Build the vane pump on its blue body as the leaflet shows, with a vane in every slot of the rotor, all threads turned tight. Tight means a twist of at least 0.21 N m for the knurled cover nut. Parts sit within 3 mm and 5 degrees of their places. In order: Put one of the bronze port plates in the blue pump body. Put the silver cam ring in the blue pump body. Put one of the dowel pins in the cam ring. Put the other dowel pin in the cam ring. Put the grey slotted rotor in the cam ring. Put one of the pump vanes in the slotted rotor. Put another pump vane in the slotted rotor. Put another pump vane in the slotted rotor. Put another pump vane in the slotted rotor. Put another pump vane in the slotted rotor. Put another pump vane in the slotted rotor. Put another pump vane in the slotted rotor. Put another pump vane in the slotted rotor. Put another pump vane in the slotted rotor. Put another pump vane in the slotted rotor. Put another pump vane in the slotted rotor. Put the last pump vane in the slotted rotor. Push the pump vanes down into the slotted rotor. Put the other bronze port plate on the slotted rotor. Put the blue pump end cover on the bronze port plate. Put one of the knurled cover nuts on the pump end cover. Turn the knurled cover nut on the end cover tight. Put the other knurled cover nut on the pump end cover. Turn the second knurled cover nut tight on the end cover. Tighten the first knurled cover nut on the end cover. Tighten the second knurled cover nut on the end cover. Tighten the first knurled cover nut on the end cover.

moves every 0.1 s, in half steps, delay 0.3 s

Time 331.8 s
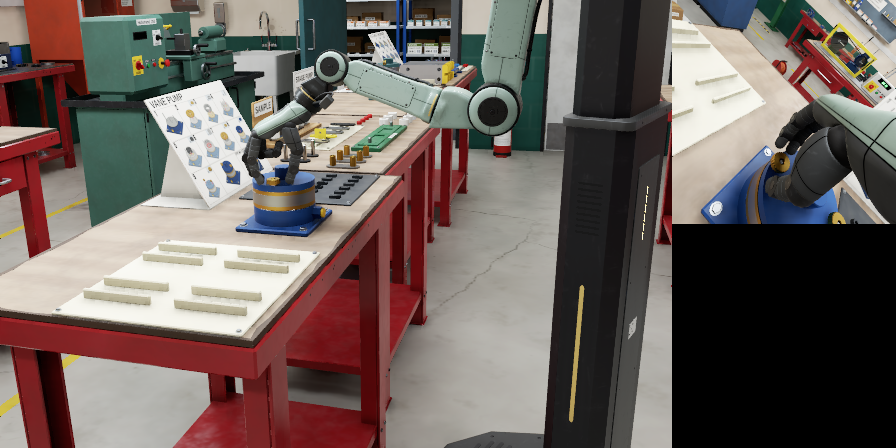C518 R470596631495600500400495501045t518522649i530585650m508587650r487549580e583559611

R497500497500542502500t503503500
R495500495501542504500t504505500
R494500493503542503500t503505500
R495500495502542502500t502504500
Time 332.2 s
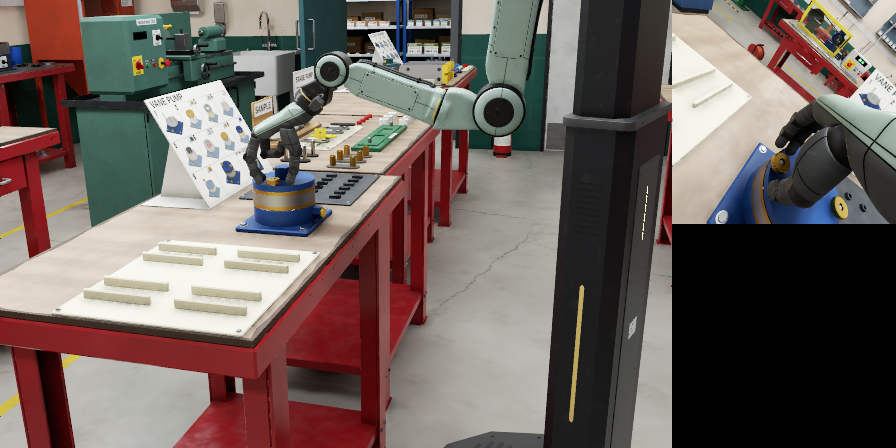C518 R469596630495600501403495525046t515521648i530585650m508586650r487549580e584559610

R495498495500544502500
R495498495502546502500t501501500
R495500495502548502500
R493500495502548502500
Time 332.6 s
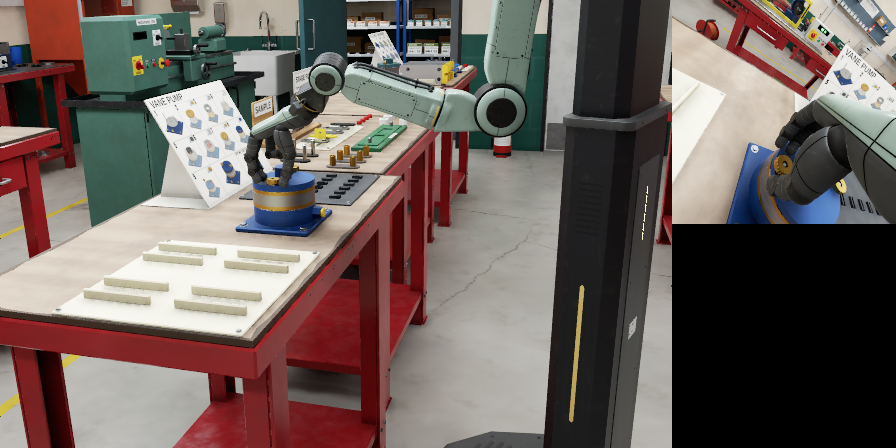C518 R468596629494600504417493555040t519526649i530585650m508586650r487549580e584559609

R493504497502544502500
R493506504502536500500
R495504507500520498500
R495502507
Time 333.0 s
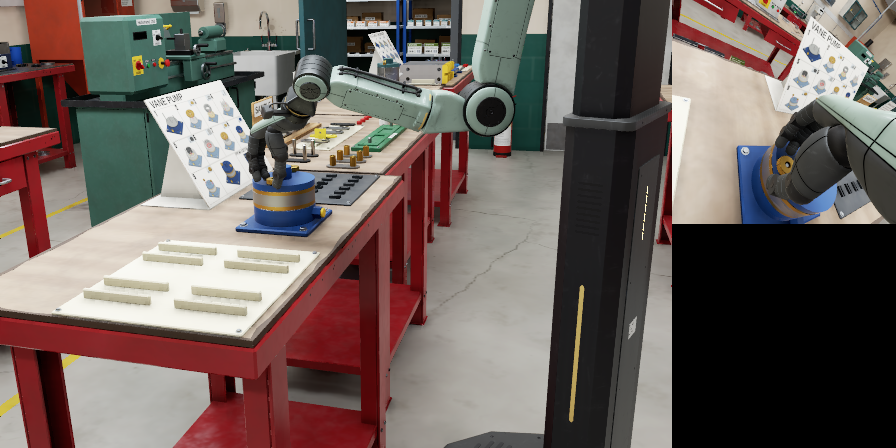C518 R467596629494600507439490578040t519527649i530585650m508586650r487549580e577559607

R497502505500502500500
hold
hold
R499496504500498500500
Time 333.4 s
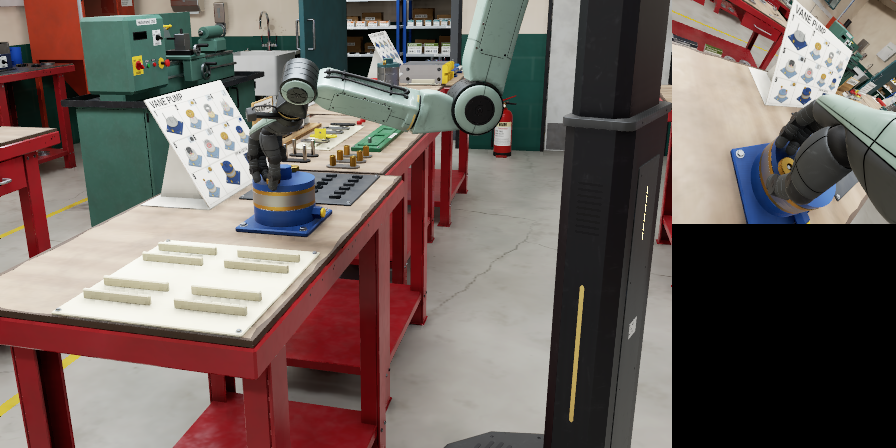C518 R466597630495600509453490588040t519527649i530585650m508586650r487549580e571557607

R498492509502496500500
R496494511
R496498509
R496500509
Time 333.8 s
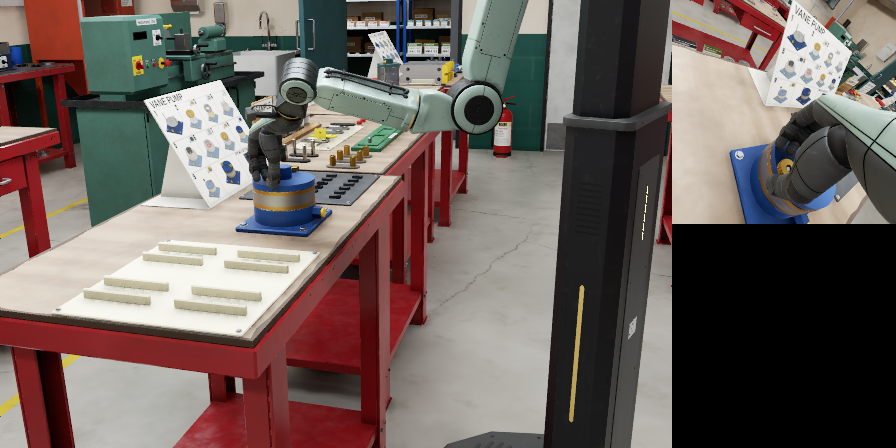C518 R466596630495599509453490588040t519527649i530585650m508586650r487549580e571557607

R496500509
R496500509
R496500509t500504500
hold
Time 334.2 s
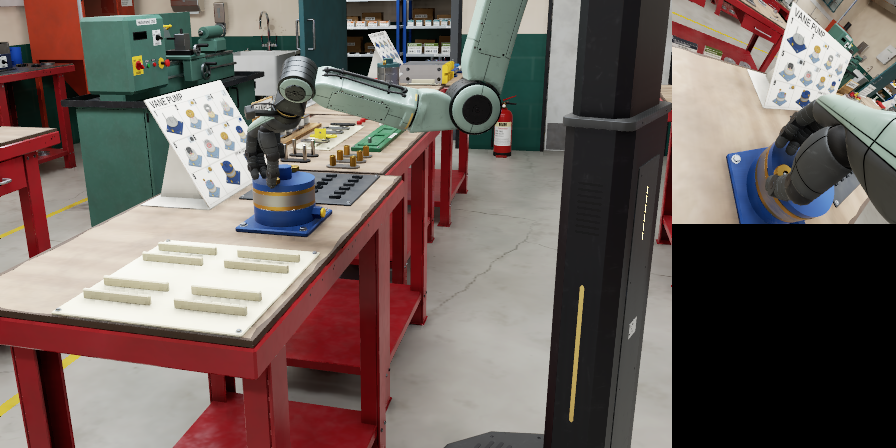C518 R465596632495599509452489587042t520524649i530585650m508586650r487549580e570557607

R497502507t499508499
Rt499509499
Rt499510499
Rt499512499
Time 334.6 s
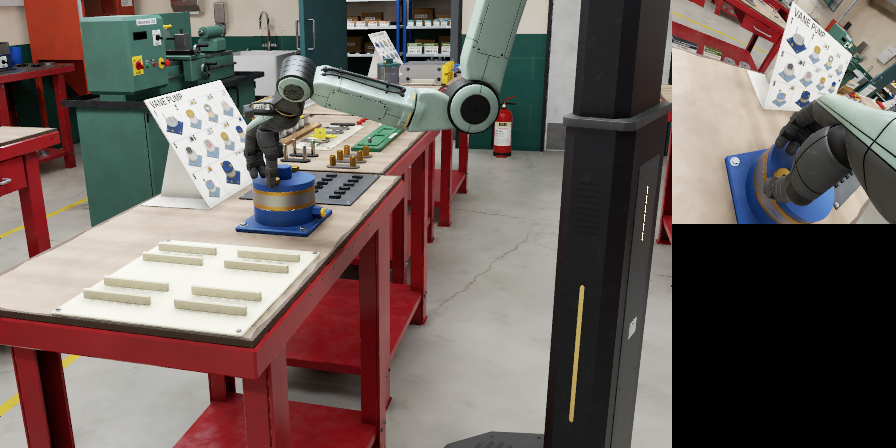C518 R464596633495599509452490587045t520521649i530585650m508586650r487549580e569557607

Rt499512498
Rt499513498
R498500509t498514498
R495500513t498515498
R493500516
R492500518t498518497
R490500521500500502500t498519496
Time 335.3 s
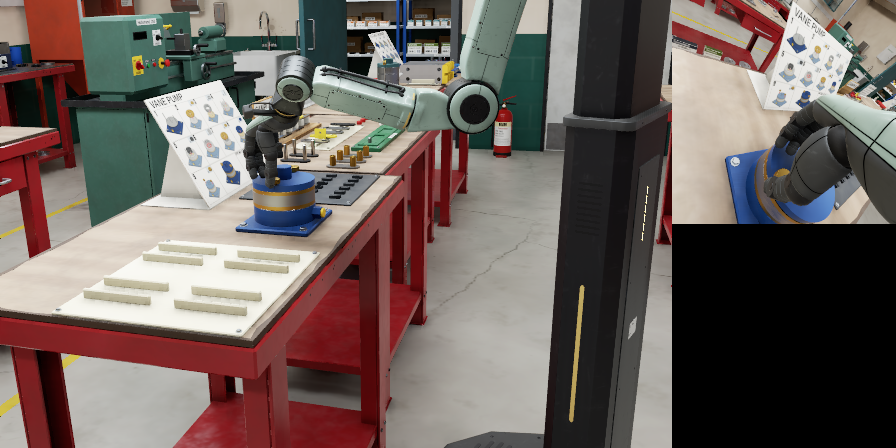C518 R464596633495599509452490587045t520521649i530585650m508586650r487549580e569557607

R492500520t496520496
R498500517
R501500512t494505499
R499500506t497497501
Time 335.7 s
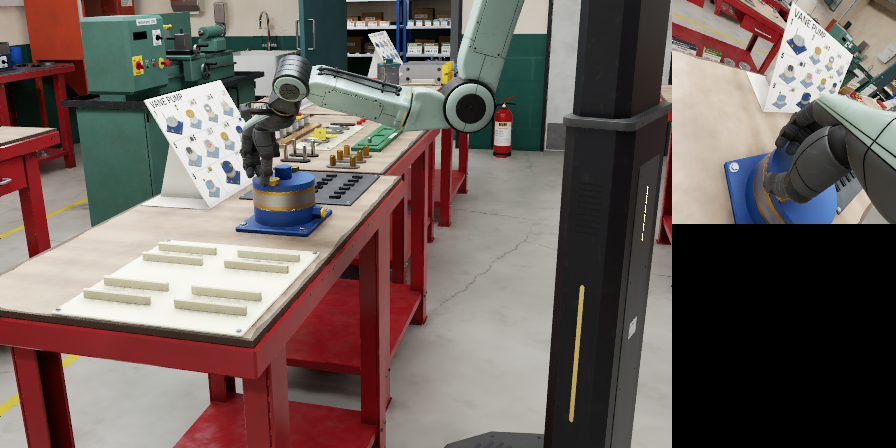C518 R461596636495599509453490588035t523531648i530585650m508586650r487549580e568557608

R497500503t501489502
Rt502488502
Rt503487502
Rt501488502
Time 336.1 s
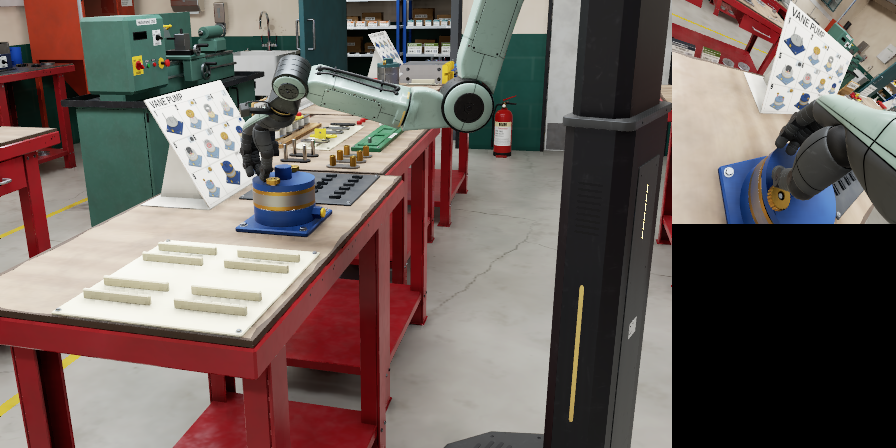C518 R461596638495599509453489587028t517539646i530585650m508586650r487549580e567557608

Rt500488502
Rt499489502
Rt498489501
Rt497489501
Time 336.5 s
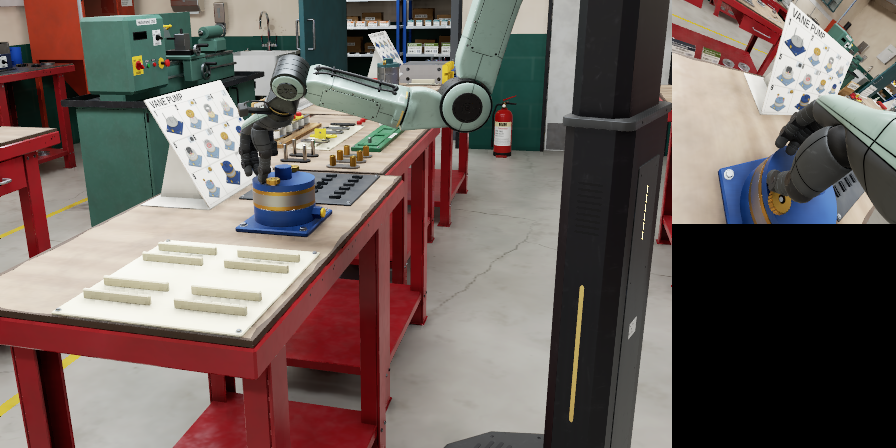C518 R460596639495599509453489587035t521531648i530585650m508586650r487549580e567556608

Rt497488501
R505500497500496498500t497495501i500499500m500499500
R505498497500486498500
R506492499500474500500t495495500m500499500
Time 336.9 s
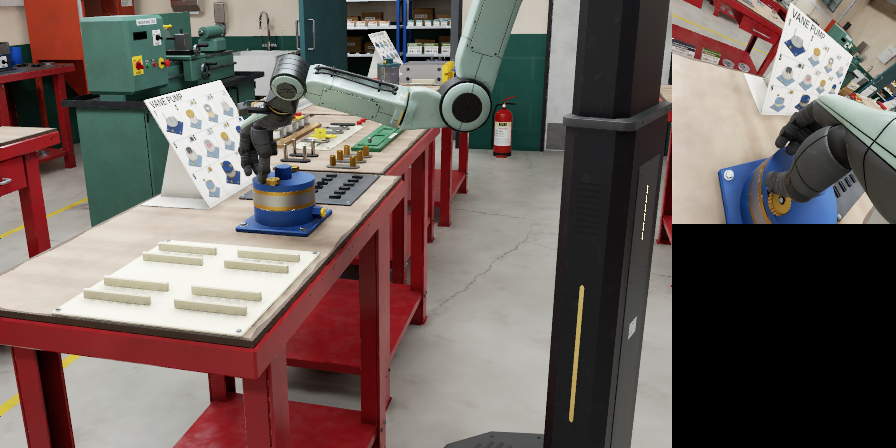C518 R460595639494599509453489587037t522529649i530585650m508586650r487549580e567556608

R506484499498460498500
R510480498498450498500t492494500
R514482497498446498500
R517490492498448498500t495494501
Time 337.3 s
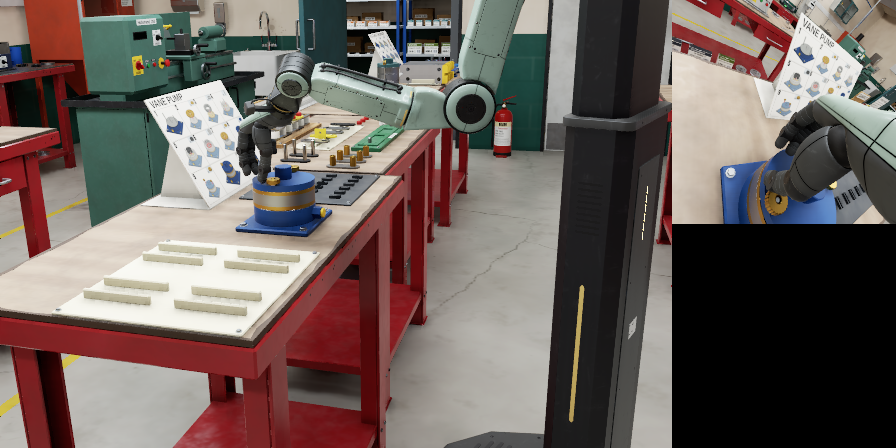C518 R460595638494599509444490582036t524529649i530585650m508585650r487549580e569557609

R519496485500448498500t501501500
R520500481500448498500t503504500
R520500481498450498500
R523500483498450498500
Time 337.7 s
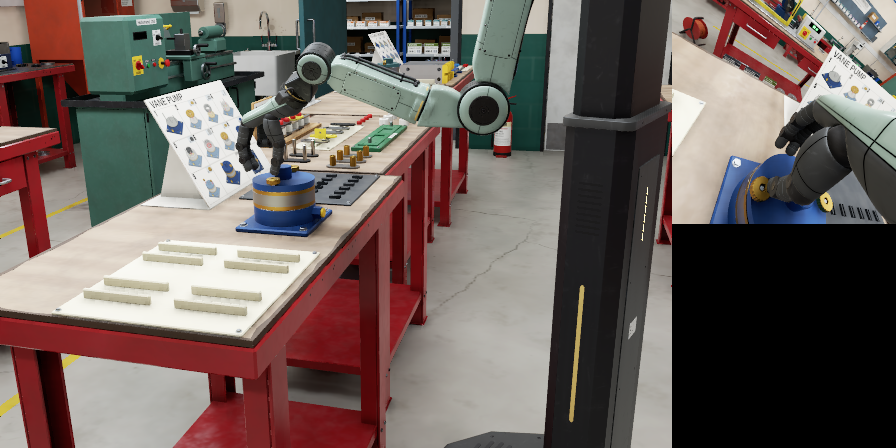C518 R463591637493600504417492555042t516524649i530584650m508585650r487549580e576558610

R521502485500450498500
R514504489500448498500
R507504494500448498500
R502506498500448498500
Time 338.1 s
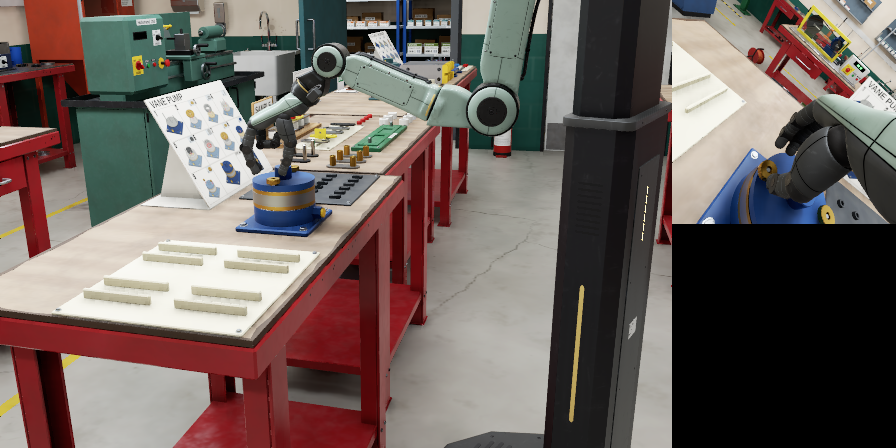C518 R468591632494600501401493514038t519527649i530584650m508585650r487549580e582559611

R500506500500448498500
R500508502500452498500
R500514502498464498500
R500516502498478500500
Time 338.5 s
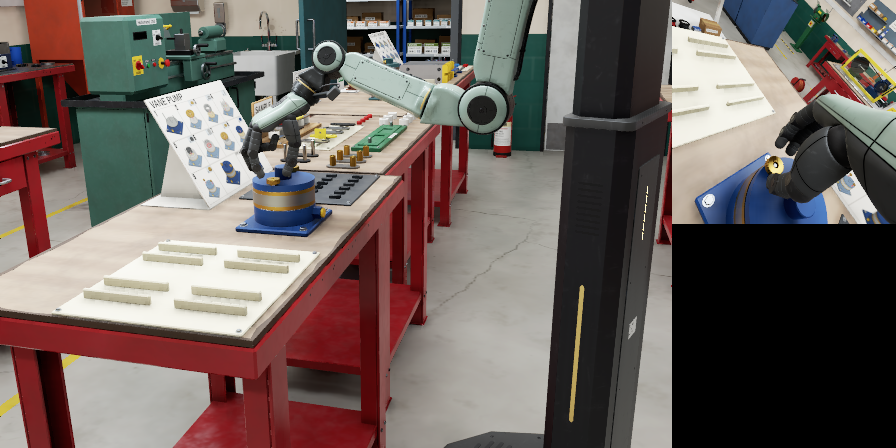C518 R469593631494600499404495474038t519527649i530584650m508585650r487549580e579559613

R500514502
R500508500
hold
hold
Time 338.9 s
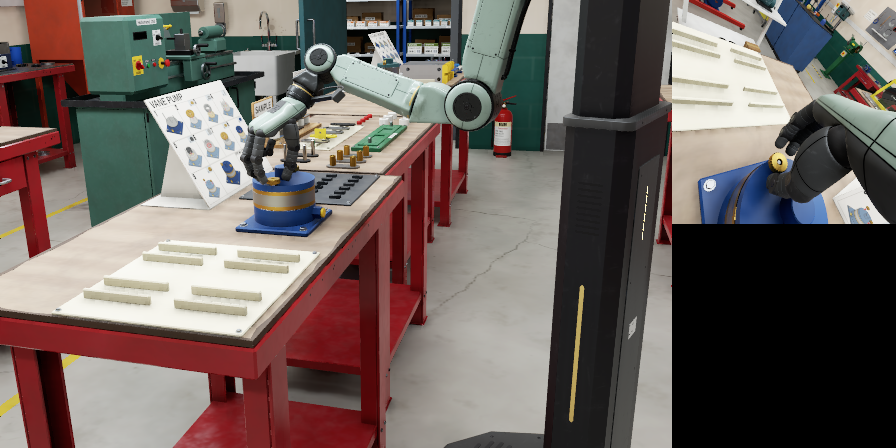C518 R469595631495600497412494452038t519528649i530584650m508585650r487549580e573558617

hold
hold
hold
hold
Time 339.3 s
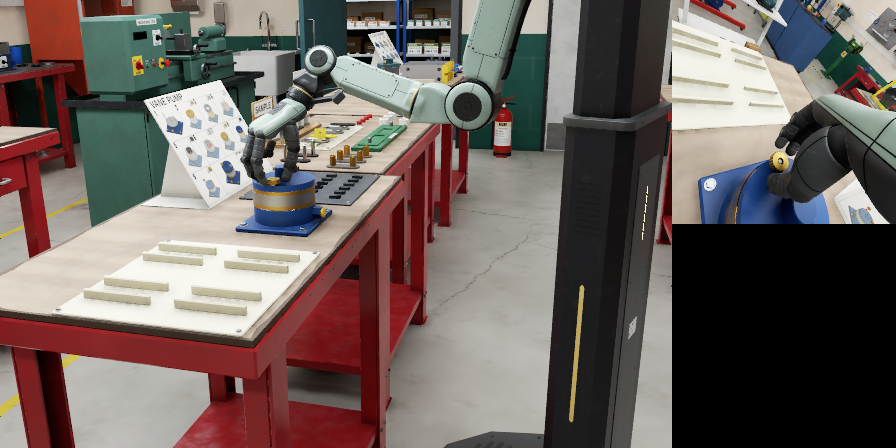C518 R469596631495600497412494452038t519528649i530584650m508585650r487549580e573557617

Rt501501499
Rt501502500i500498500m500499500
R500504498t501505500i500495500m500495500
R498506498t500504500i500494500
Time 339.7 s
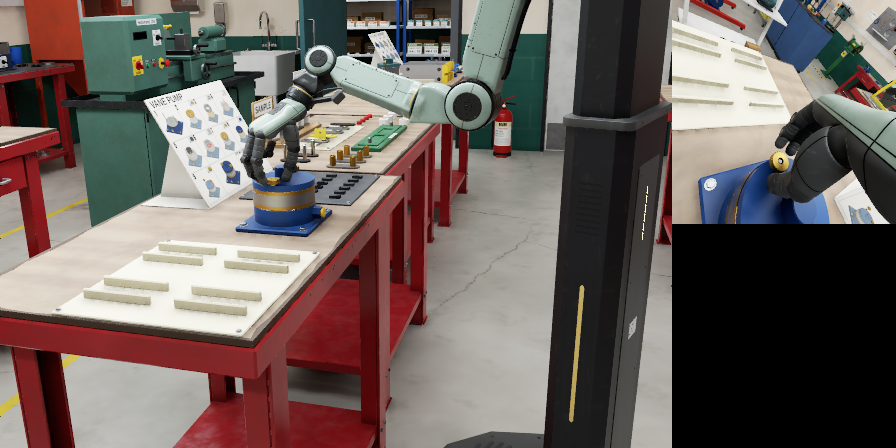C518 R469596631495600497412494452037t519528649i530584650m508585650r487549580e573557617

Rt500505500i500494500m500495500
R500506498500502500500t500505500i500494500m500495500
R498506498500514500500t500505500i500494500m500495500
R500506498500530500500t500505500i500499500m499500500
R502506498500538500500t501502500i500498500m500499500
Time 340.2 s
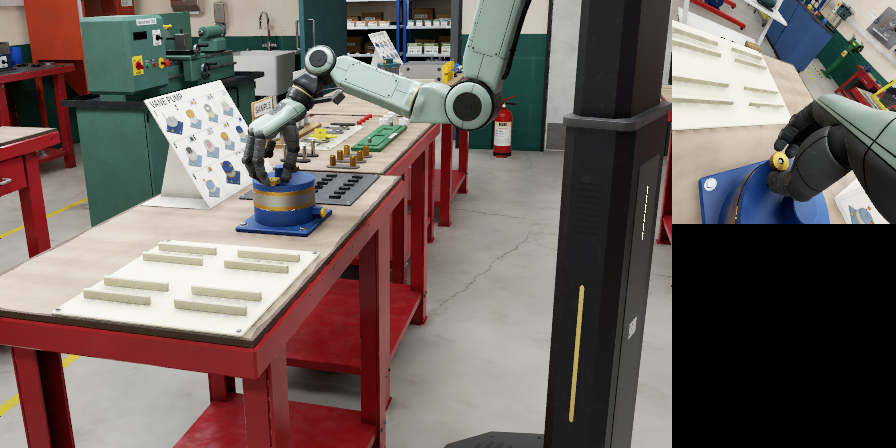C518 R470596631495600498412495453029t519530649i530578650m508579650r487549580e573557617

R502506498500538502500t503515496i499492497m500493497r500500498
R500506498500538502500t506528490i498483494m499485494r500500496
R500506500500540500500t508540483i496478491m499480490
R500504500500540502500i496480492m499480491r500500496
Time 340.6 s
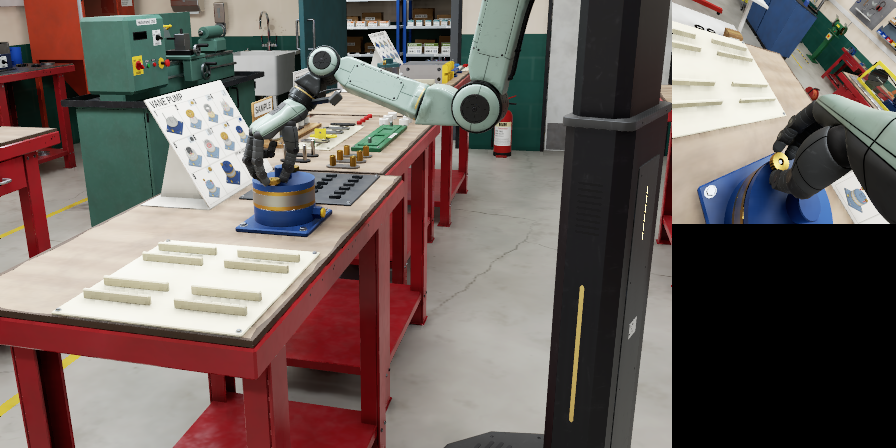C518 R469596631496600499406496466024t517533649i531576651m508577650r487549580e577558614

R500504498500540502500t511538484i496479492m499479491r500500497
R498502500500540502500t513538484r500500497
R498502500500538502500t515538484i496481493r500501497
R498502500500524502500
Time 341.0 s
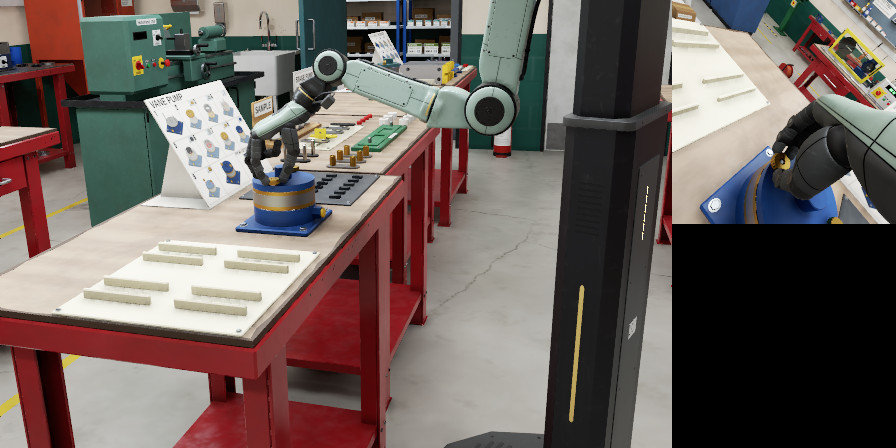C518 R469596631495600500400495498019t513537648i531573650m509576649r487549575e582559611

R500502502500510500500t518538484m499478490r500501497
R500502502
Rt516535485i495483493m499481491r500501497
Rt514534485i495482492m498484492
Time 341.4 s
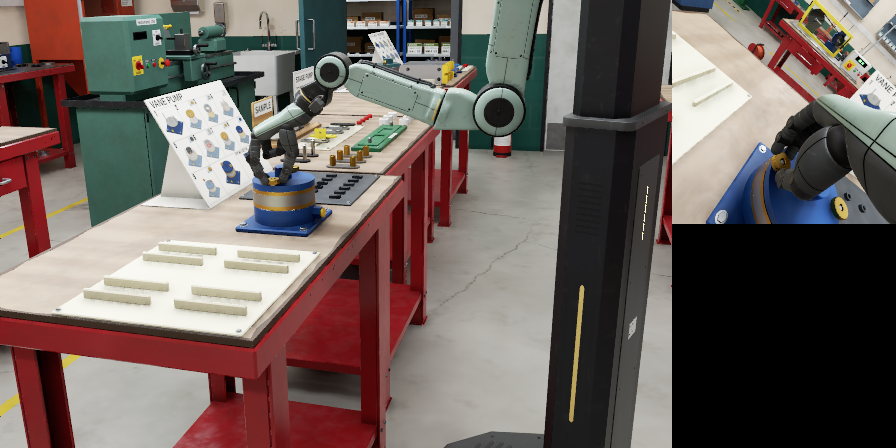C518 R469596630495600502403495522017t510537647i532571649m508576650r487549571e585559610

Ri495480491r500501498
Rm499486493
Rt507537484i497477492m500485493
Ri497476491
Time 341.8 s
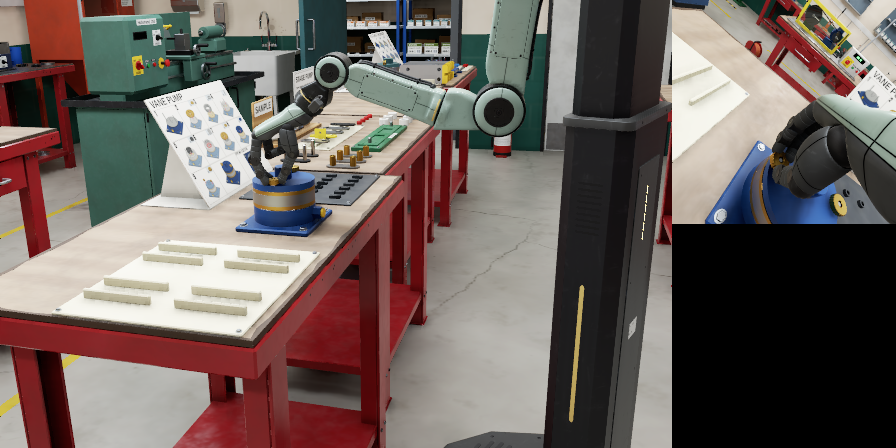C518 R470597631495600502403495523012t517541647i531572650m508570648r487551568e585559610

hold
hold
R492498493500500502500t508536484i495474490m501486492
hold
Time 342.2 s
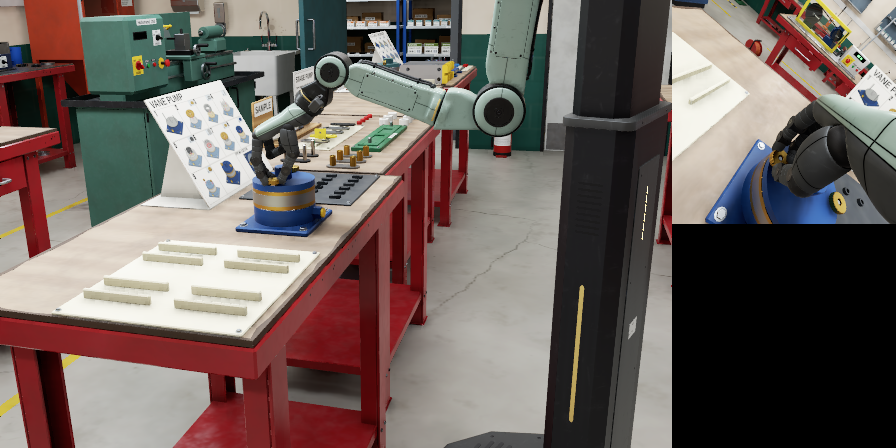C518 R470597632496600501403496523009t517543647i532574651m506567648r487551567e585559610

R492498492
hold
Rt515528487i492474490m499489494
Rt515519492
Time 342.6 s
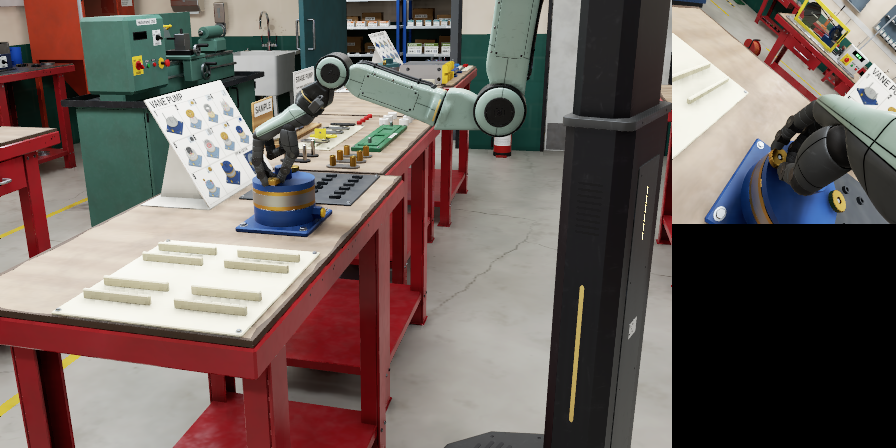C518 R470597632496600501403496524001t510548645i534573651m507563647r487551567e585559610

Rt515517493i494480492r500501500
R505498487t512508498i496486495m502490494r500500502
R505496487t507486505i499502498m503504498r500497507
R505494487t504469508i501512500m503515500r500498508
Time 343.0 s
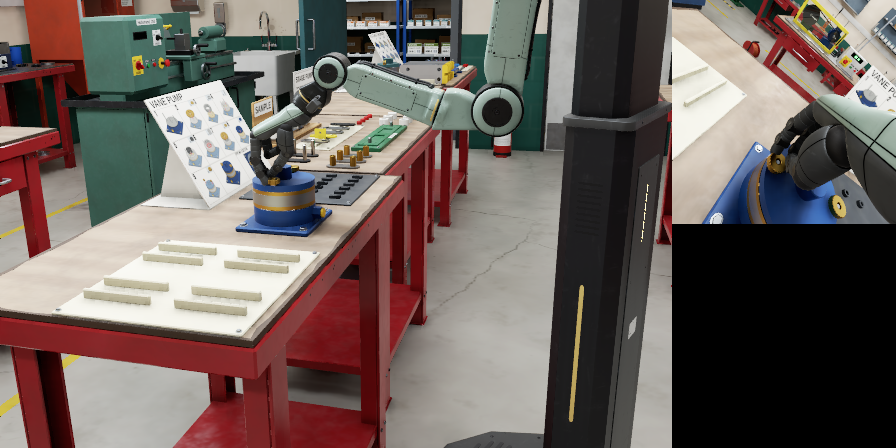C518 R468597632495600502403494524000t507562639i532568650m505565649r487551567e584559610

Rt507465509i501514500m501516500r500499507
R506496489t511463509i499515501r500499507
R507506492t516468506i499507500
R500506498500492500500t514482502i499502500
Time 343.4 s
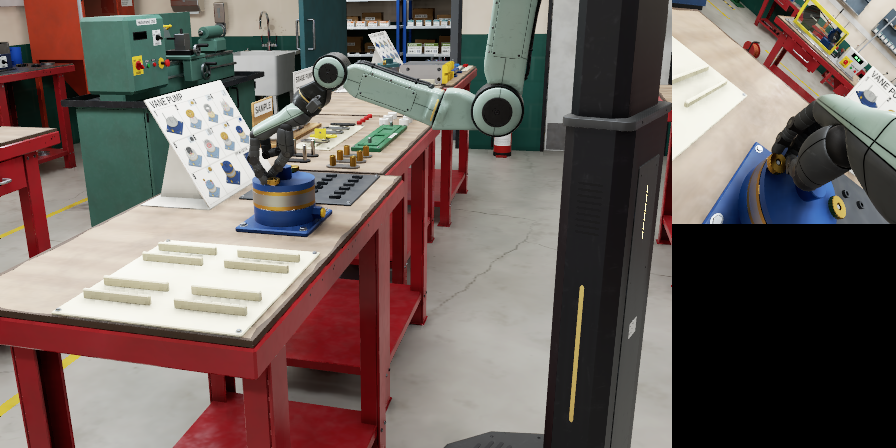C518 R468596632494600502403494524000t506558640i531572649m507573649r487549573e584559610

R498500502500482500500t504501500
R501498504498472500500t499509500
R501498504498462500500
R500498502500454500500t498505500
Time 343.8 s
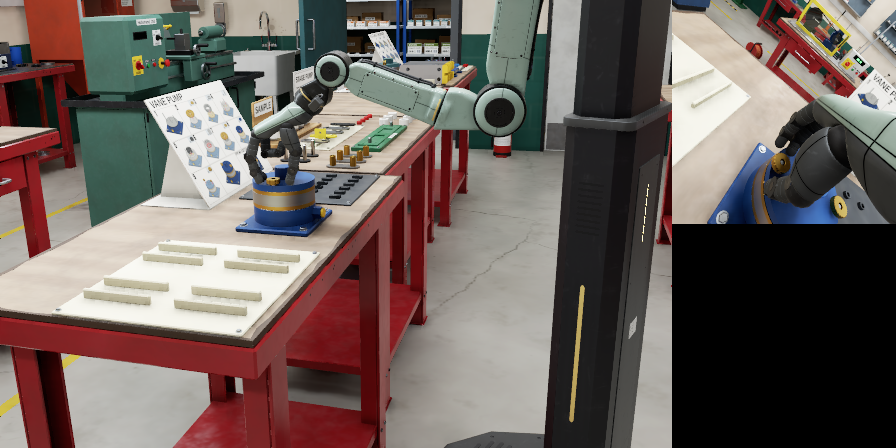C518 R469596630495600502402495521047t521518649i531585650m508584650r487548580e585559610

R500500500500452500500
R498502502500450500500
R498500502500450500500
R500502502500460498500
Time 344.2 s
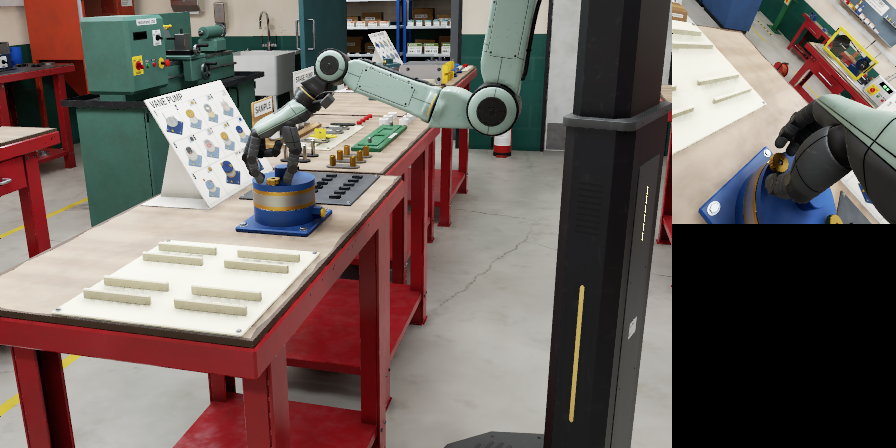C518 R469595631495600500400495493039t520527649i531585650m508584650r487548580e582559612

R500506502500472498500
R500504500500484500500
hold
hold
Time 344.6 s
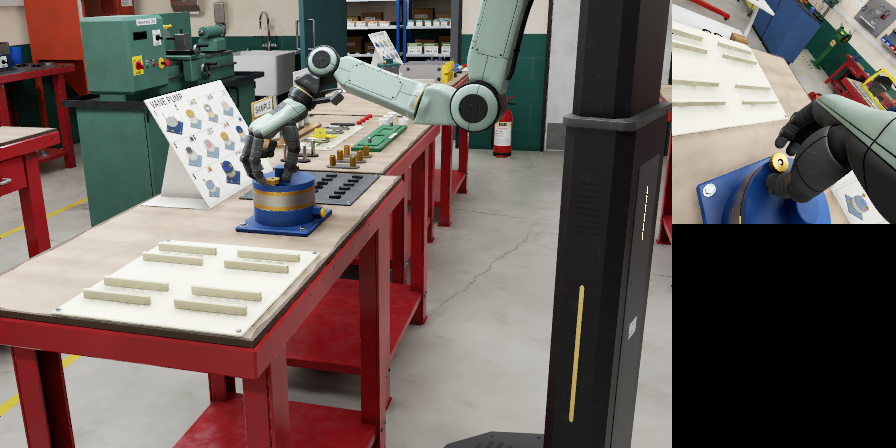C518 R469596631495600498409495459038t520528649i531585650m508584650r487548580e575558616

hold
hold
hold
Rt499500499
Rt498500499
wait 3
Rt499500501
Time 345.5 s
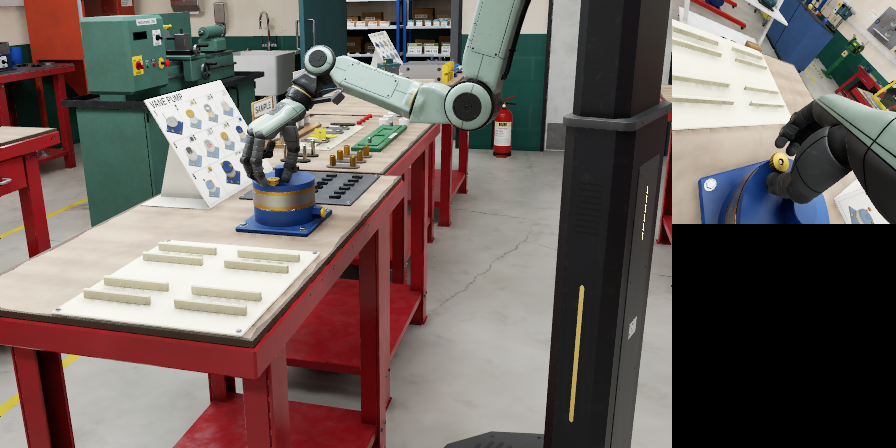C518 R469596631495600498412495452037t520528648i531585650m508584650r487548580e573557617

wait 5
Rt500499500
hold
Rt501500500
hold
hold
hold
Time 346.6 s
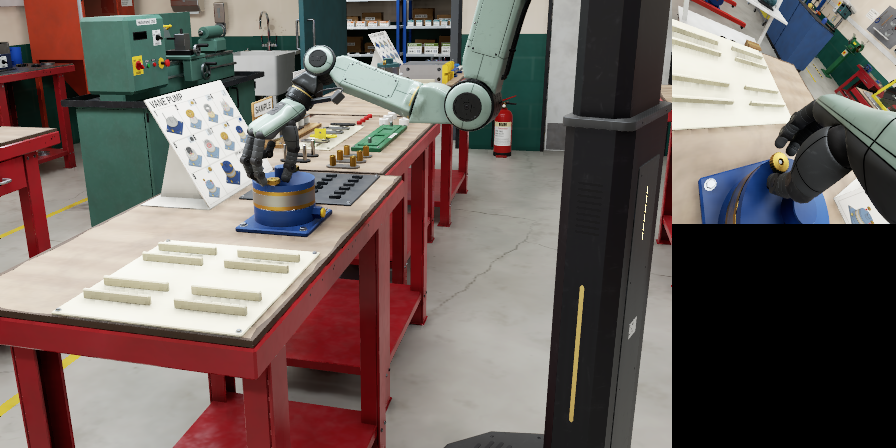C518 R469596631495600498412495453038t519528649i531585650m508584650r487548580e573557617

R500502500
hold
hold
hold
hold
hold
hold
hold
Rt501500500
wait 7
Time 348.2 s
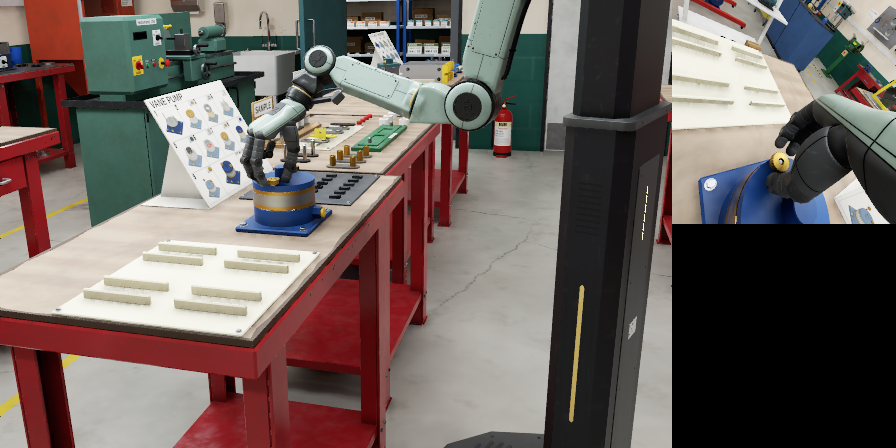C518 R469596631495600498412495453037t520528649i531585650m508584650r487548580e573557617

hold
Rt499500500
hold
hold
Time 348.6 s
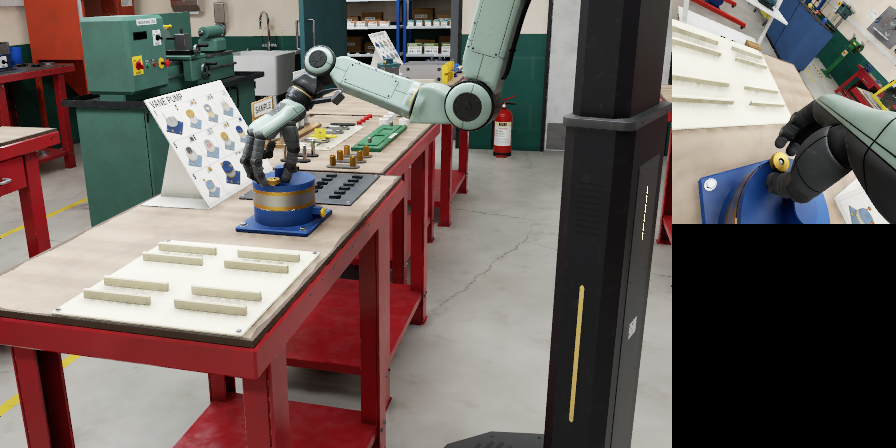C518 R469596631495600498412495453037t520528649i531585650m508584650r487548580e573558617

hold
hold
hold
R500496500
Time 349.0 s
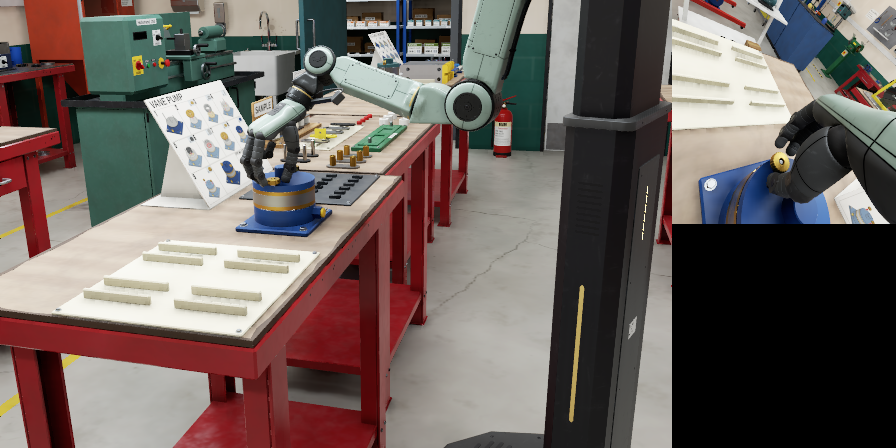C518 R469596631495600498412495453037t519528649i531585650m508584650r487548580e573558617

R500488500
R500472500
R501458504
R504450518
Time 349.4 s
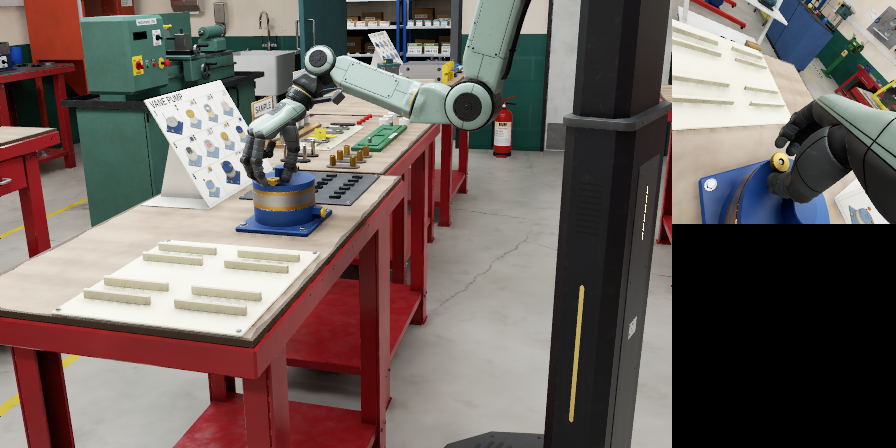C518 R469596631495600498412495453037t519528649i531585650m508584650r487548580e573558617

R510452535
R517464560
R524476581
R528494590498500498500
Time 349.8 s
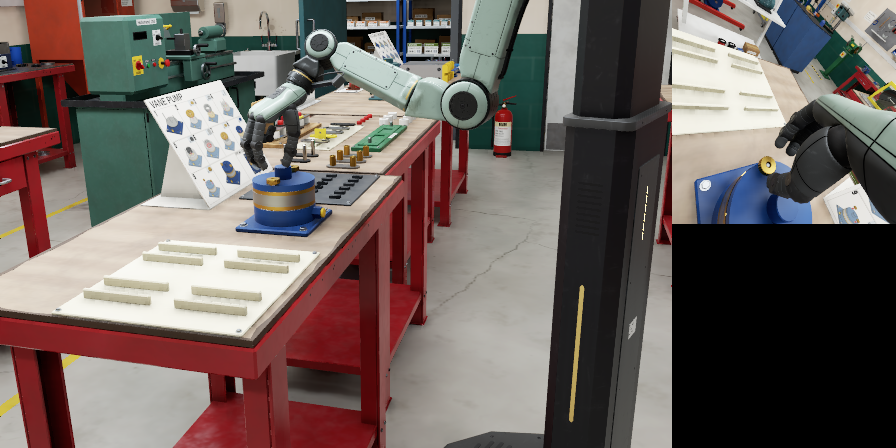C518 R470586633495600498412494453037t519528649i531585650m508584650r487548580e571557618

R526510589
R520524569
R514536546
R507544523
